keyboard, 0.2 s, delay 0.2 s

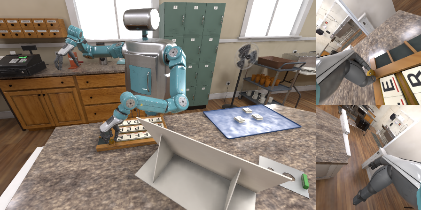R -578 228 948, 0 100 0, -57 0 -82, 96, tips 15 -12 123, 21 106 124, 4 106 125. L -229 486 537, 1 100 0, 87 -1 48, 9, tips 15 -29 124, 15 -63 125, 6 -44 64. Base. Camera 542, 0 48 88, 100 1 0

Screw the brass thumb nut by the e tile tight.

L> e21 x9 index 0 0 1
